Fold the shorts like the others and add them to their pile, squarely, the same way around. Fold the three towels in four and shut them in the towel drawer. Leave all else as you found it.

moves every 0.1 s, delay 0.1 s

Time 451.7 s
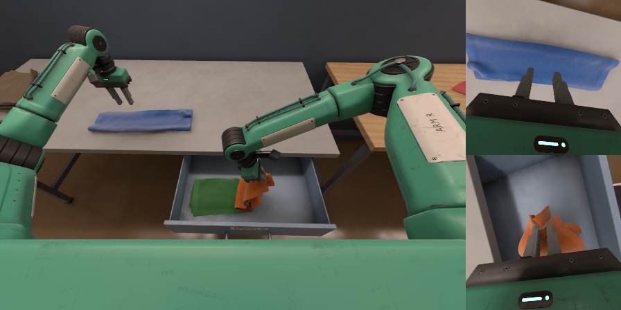C555 R528642326547588501489507401012e587556334 L395611391500600500400500499034e372584305 E500554

R499485499500500498500
R498470499500501496500
R497464500500501495500
R499465500500500495500e488469500
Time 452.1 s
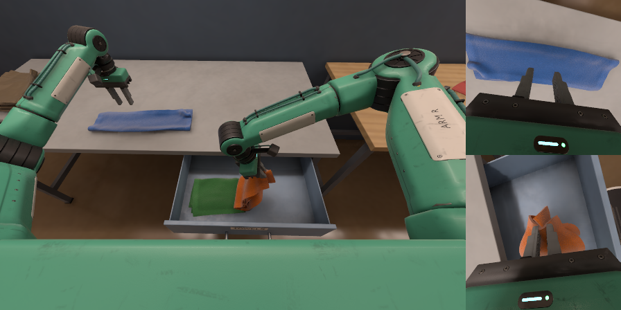C555 R528634326550586500488507401012e586553334 L395611391500600500400500499034e372584305 E500554

R500465500500500495500e486461499
R500464500500500495500e484456496
R501464501500500496500e488457493
R502464501e498467492
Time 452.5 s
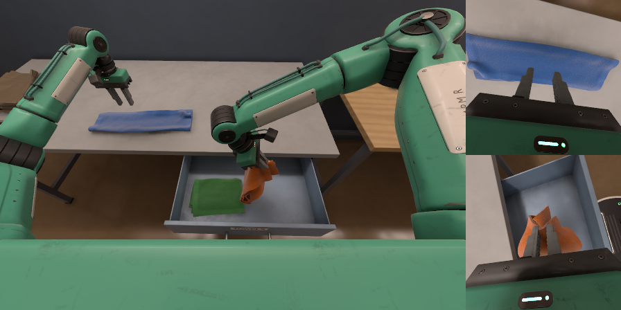C555 R527619327557582500489508401012e581537333 L395612391500600500400500499034e372584305 E500554

R502463502e504470491
R503463503e501464488
R503463505e502466487
R502464505e504474488
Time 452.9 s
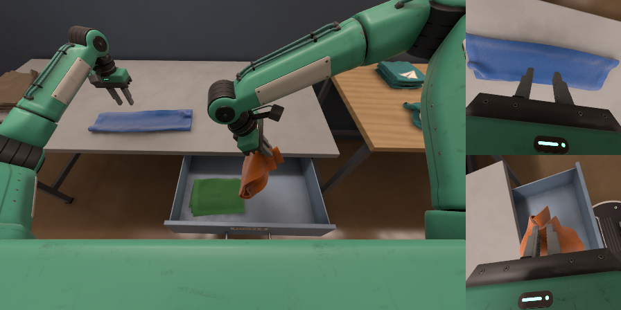C555 R528603328557582500489508401012e580522329 L395611391500600500400500499034e372584305 E500554

R502467506e501471486
R503470508e499472486
R502473510501501501500e502482490
R502477514e506491494
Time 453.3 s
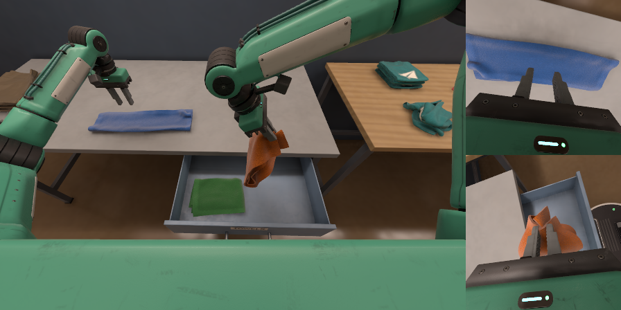C555 R528590332557582500489508401012e582509323 L395611391500600500400500499034e372584305 E500554

R502480521500500502500e505496497
R501482527500500502500e503497498
R501484532500500502500e496491495
R501486533501500502500e493490495
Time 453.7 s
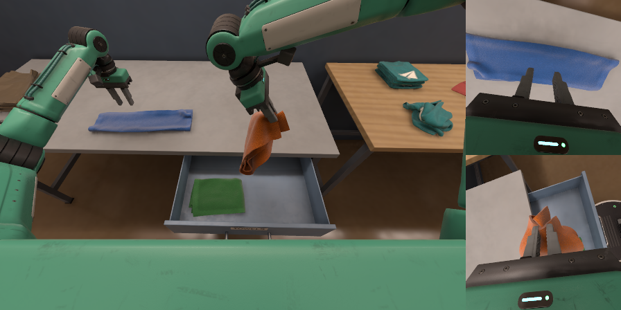C555 R528582342554584499488507401012e584506320 L395612391500600500400500499034e372584305 E500554

R500491521e495495498
hold
hold
hold
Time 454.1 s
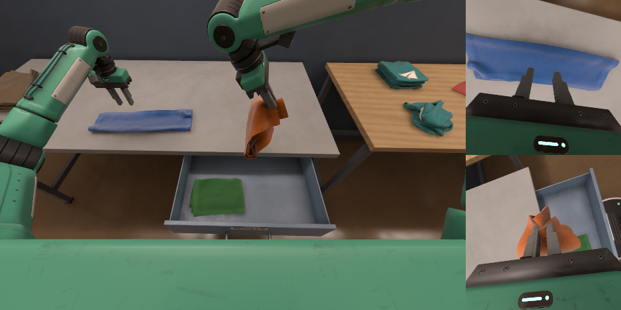C555 R528579349553585500488508401012e582502319 L395612391500600500400500499034e372584305 E500554

hold
R501499499
hold
hold
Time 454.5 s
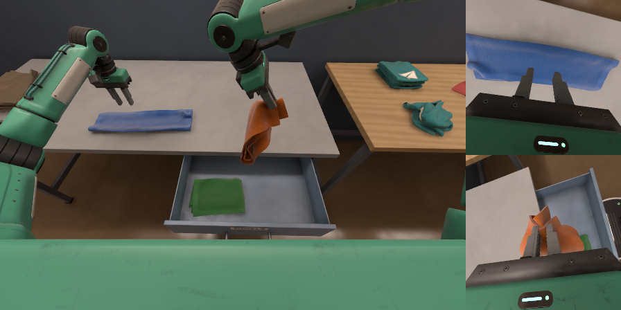C555 R528579349553585500488508401012e582502319 L395612391500600500400500499034e372584305 E500554

R501499499500500501500
hold
hold
hold
